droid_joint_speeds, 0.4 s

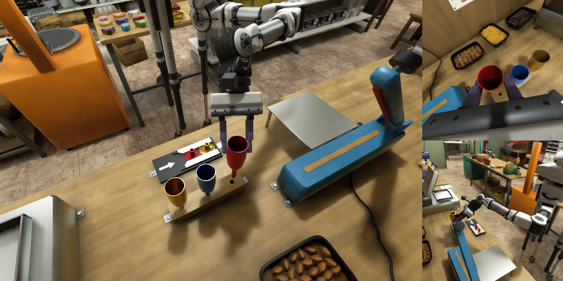R joints -31 98 82 98 114 63 -49, 871 -242 209, 65 -32 -69, -45 -89 0, 44. Torso joints 638. Base. Camera 1094 -413 572, -57 28 -77, 46 88 -3

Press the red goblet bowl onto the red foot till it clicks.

[-0.05, 0.07, -0.03, 0.42, 0.01, 0.11, -0.27, 0.69, -0.001, 0.000, 0.000, 0.000]
